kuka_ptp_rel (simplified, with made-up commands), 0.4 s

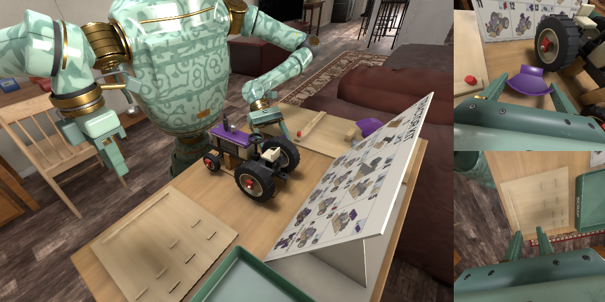R joints 129 72 -111 113 -116 113 -98, 430 -368 233, 1 1 -100, 98 18 1, 29. L joints 72 41 -113 131 14 -88 -58, 430 93 39, 78 -29 -56, -35 -94 0, 84. Torso joints 292. Base. Camera 829 -388 498, -65 45 -61, 63 77 -9

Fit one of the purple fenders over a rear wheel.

L: PTP_REL {A1 0.98, A2 0.36, A3 -0.03, A4 0.95, A5 0.77, A6 -0.12, A7 0.28}
L: GRIP(74.5)
